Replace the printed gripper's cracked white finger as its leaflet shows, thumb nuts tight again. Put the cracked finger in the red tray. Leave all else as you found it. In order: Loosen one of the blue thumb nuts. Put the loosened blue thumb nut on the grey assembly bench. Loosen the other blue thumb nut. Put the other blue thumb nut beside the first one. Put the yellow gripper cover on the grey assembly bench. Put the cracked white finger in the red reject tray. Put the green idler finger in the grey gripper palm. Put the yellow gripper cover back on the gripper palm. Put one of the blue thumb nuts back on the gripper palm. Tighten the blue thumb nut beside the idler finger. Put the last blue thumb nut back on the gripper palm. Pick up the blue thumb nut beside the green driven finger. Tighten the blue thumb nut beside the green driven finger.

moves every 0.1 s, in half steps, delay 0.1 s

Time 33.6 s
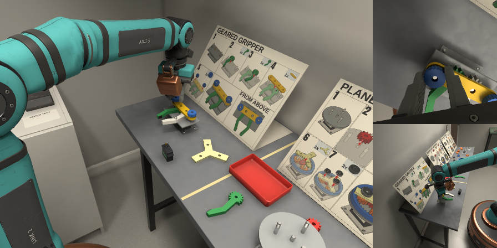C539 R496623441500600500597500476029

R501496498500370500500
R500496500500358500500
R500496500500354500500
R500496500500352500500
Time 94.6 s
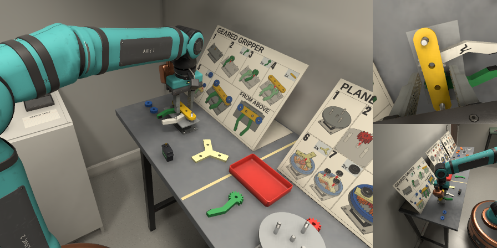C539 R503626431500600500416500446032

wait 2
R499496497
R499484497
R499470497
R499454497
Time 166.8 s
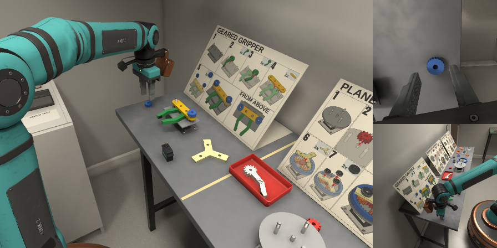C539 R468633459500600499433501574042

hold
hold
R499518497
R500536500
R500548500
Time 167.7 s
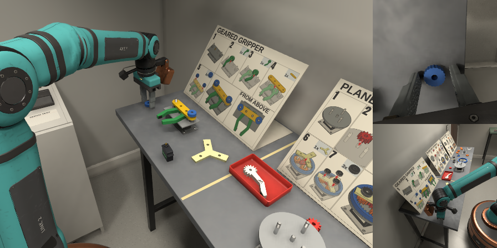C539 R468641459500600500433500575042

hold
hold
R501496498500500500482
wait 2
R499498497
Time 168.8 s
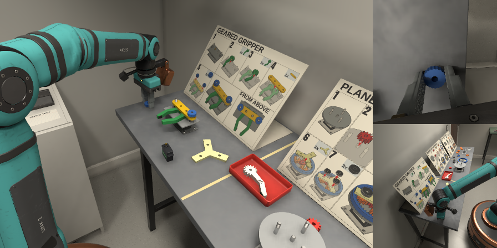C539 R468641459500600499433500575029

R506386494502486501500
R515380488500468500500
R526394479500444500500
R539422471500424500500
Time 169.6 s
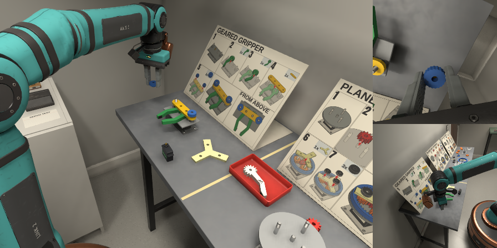C539 R477616453500600500403500526029

R558496460500410500500
R561498457501410498500
R566500453501410498500
R565508454501420498500
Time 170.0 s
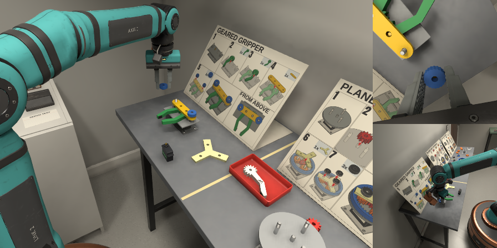C539 R487616447500600500403500476029

R555520462500438500500
R538524472498462499500
R520518485498480499500
hold
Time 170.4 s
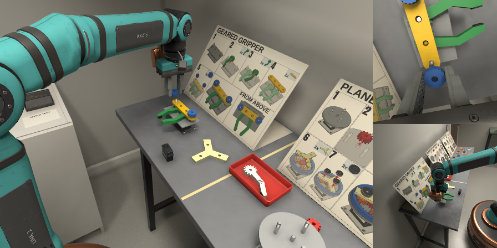C539 R495619442500600500416500445029

hold
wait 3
R498500499
R498502499
R498506499
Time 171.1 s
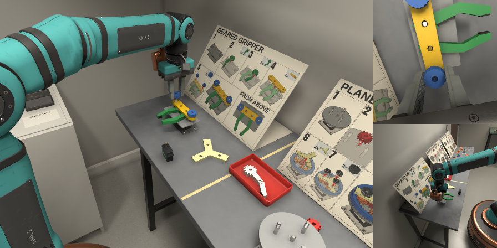C539 R496620441500600500417500443029

R498506499
R498506499
R498506499
R499508497
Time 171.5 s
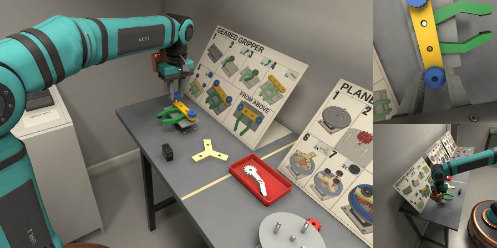C539 R496621441500600500417500444029

R499510497
R499508497
hold
R499500497
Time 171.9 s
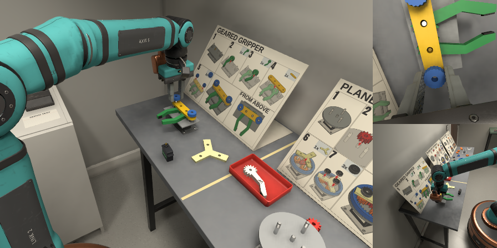C539 R496623441500600500417500444029

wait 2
R499500497500544500500
R499500497500590500500
R499500497500626500500
R499500497500640500500
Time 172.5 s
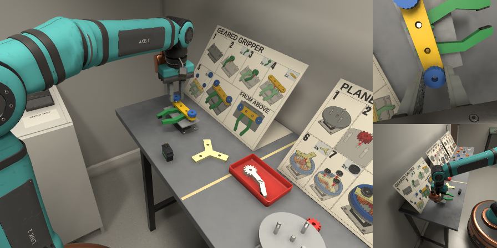C539 R496623441500600500405500468029

R499500497500642500500
R499500497500644500500
R499500497500644500500
R499500497500644500500
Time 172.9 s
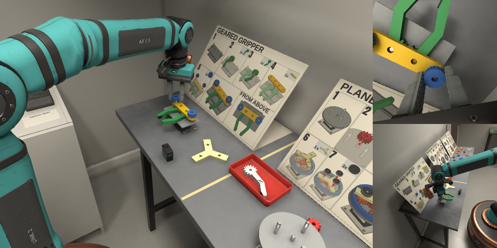C539 R496623441500600500411500545029

R499500497500644500500
R499500497500644500500
R499500497500644500500
R499500497500644500500
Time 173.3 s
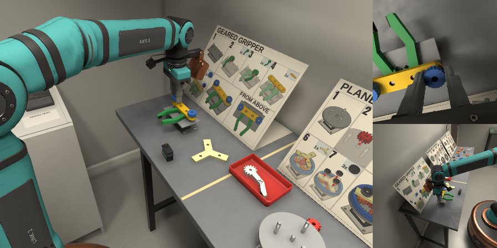C539 R496623441500600500461500592029

R499500497500644500500
R498500499500644500500
R498500499500644500500
R498500499500644500500
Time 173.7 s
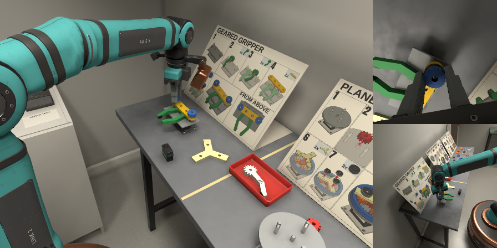C539 R496623441500600500539500592029

R498500499500644500500
R498500499500644500500
R498500499500644500500
R498500499500638500500
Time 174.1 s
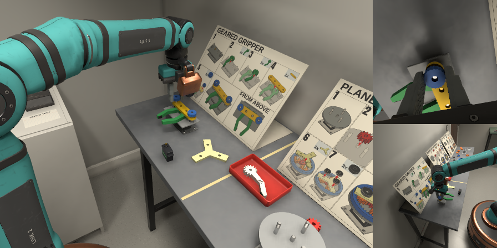C539 R496623441500600500593500536029

R498500499500600500500
R498500499500556500500
hold
hold
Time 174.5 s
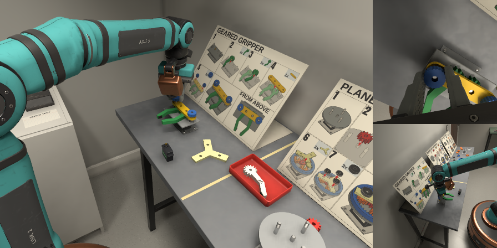C539 R496623441500600500597500475029

hold
hold
R498498499
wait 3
R498498499500500500511
hold
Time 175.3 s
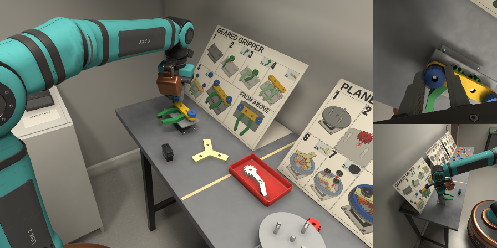C539 R496623441500600500596500473032

hold
hold
R499498497500484500500
R499498497500442500500
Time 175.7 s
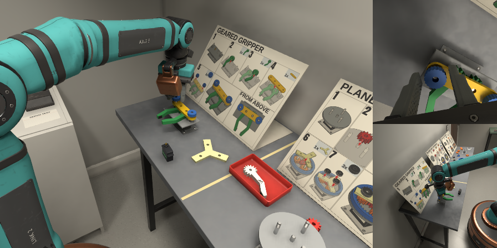C539 R496623441500600500597500475040

R499500497500398500500
R501498498500370500500
R501498498500358500500
R499498497500354500500
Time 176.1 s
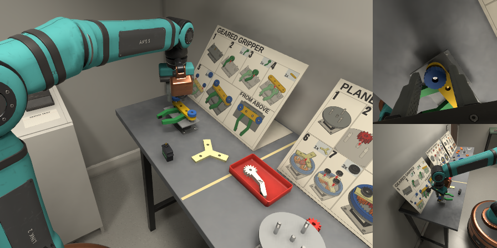C539 R496623441500600500593500536040

R499498497501354498500
R499498497503354499500
R499496497502354501500
R499498497500354500500
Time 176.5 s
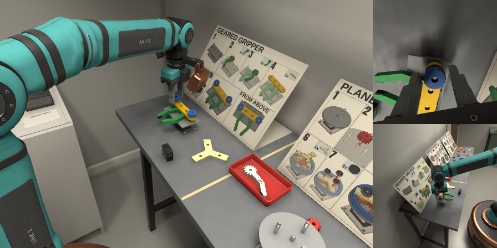C539 R496623441500600500537500593040

R498498499500354500500
R498498499501354498500
R499496497500354500500
R499496497500354500500
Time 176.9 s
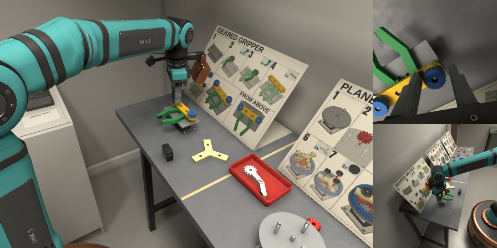C539 R496623442500600500466500594040

R499498497500354500500
R499498497502354501500
R499498497502354501500
R499498497502354501500
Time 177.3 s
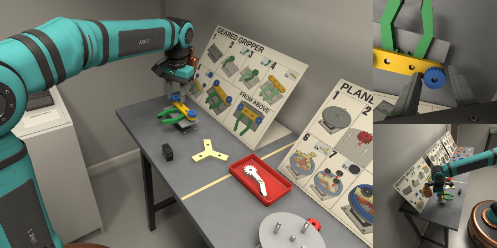C539 R496623441500600500408500540040

R498498499500354500500
R498498499500354500500
R499496497500354500500
R501496498500354500500
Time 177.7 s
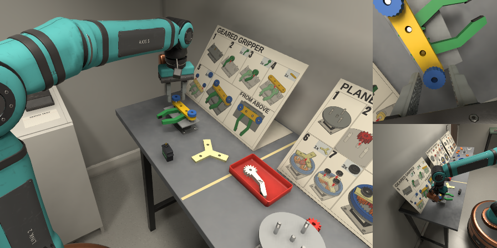C539 R496623441500600500409500460040

R501498498500354500500
R501498498500354500500
R499498497500354500500
R499498497500354500500
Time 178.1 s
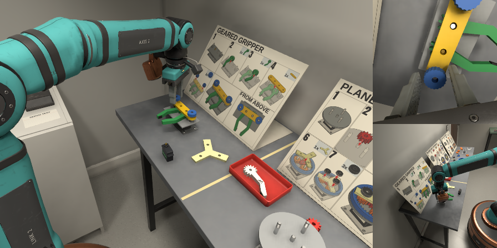C539 R496623441500600500467500405040

R498498499500354500500
R498498499500354500500
R498498499500370500500
R499496497498412499500
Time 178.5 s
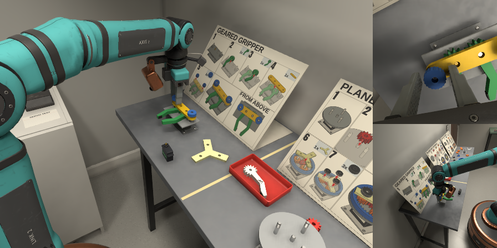C539 R496623441500600501555501416040

hold
hold
hold
hold
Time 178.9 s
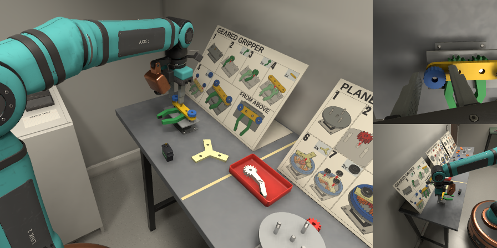C539 R496623441500600500570500428040

R499498497500500500484
hold
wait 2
R499498497502502501500
R499498497502536501494
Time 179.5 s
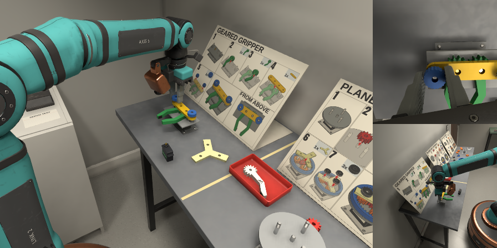C539 R496623441500600500570500428029

R499498497500582500500
R499498497500620500500
R499498497500640500500
R499498497502644501500
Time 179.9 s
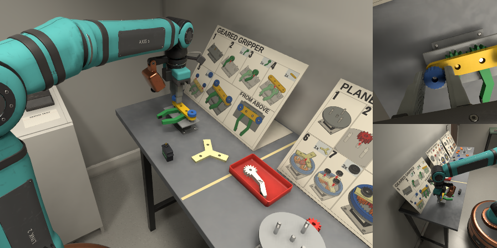C539 R496623441500600500542500409029

R499498497500646500500
R499498497500646500500
R499498497500646500500
R499498497500646500500
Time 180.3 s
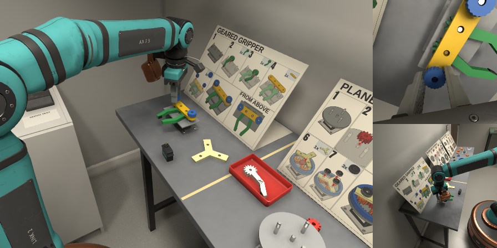C539 R496623441500600500453500412029

R499498497500646500500
R499498497500646500500
R499498497500646500500
R499498497500646500500
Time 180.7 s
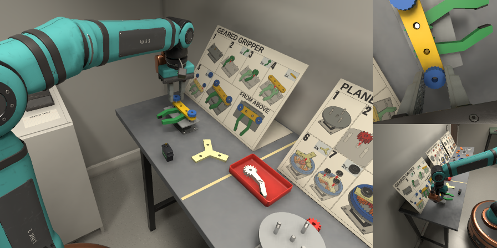C539 R496623441500600500407500464029

R499498497500646500500
R499498497500646500500
R499498497500646500500
R499498497500646500500
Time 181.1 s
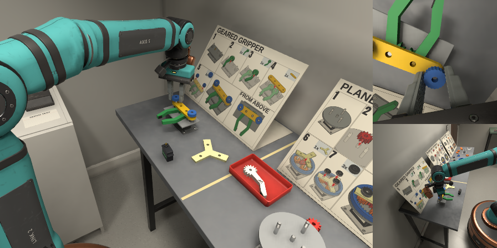C539 R496623441500600500410500544029

R499498497500648500500
R499498497500648500500
R499498497500646500500
R499498497500646500500
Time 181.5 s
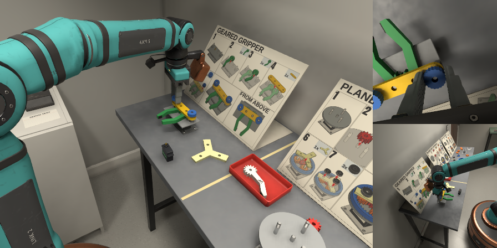C539 R496623441500600500472500596029

R499498497500646500500
R499498497500646500500
R499498497500646500500
R499498497500646500500
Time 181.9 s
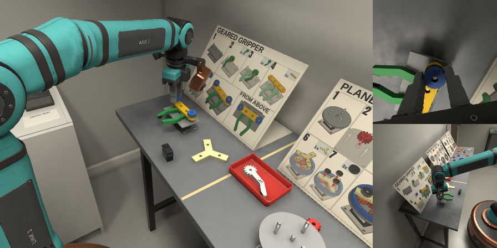C539 R496623441500600500559500580029

R499498497500646500500
R499498497500646500500
R499498497500644500500
R499498497500610500500
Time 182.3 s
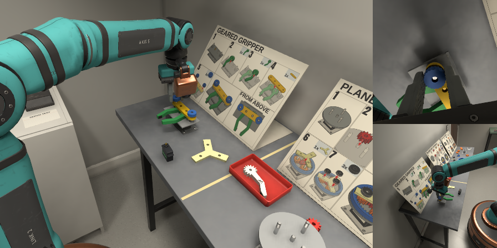C539 R496623441500600500598500522029

R499498497500566500500
hold
hold
hold
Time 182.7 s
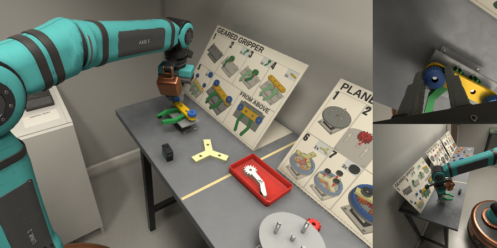C539 R496623441500600500596500473029

hold
R499498497500500500511
hold
hold
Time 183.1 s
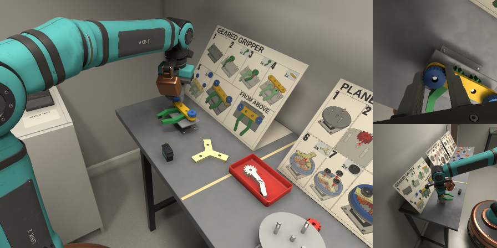C539 R496624441500600500596500473040

hold
R498498499500482500500
R498498499500440500500
R498498499500398500500
R499496497500368500500
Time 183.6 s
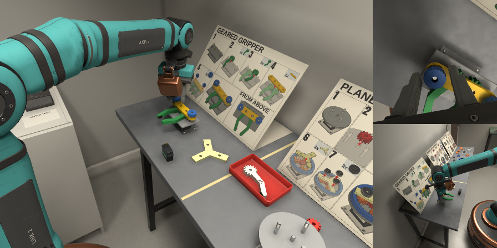C539 R496624441500600500599500489040

R499496497500358500500
R499496497500354500500
R499496497500354500500
R499498497500354500500
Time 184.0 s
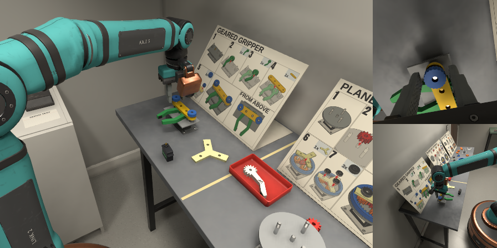C539 R496623441500600500584500555040

R499498497500354500500
R498498499500354500500
R498498499500354500500
R498496499502354501500
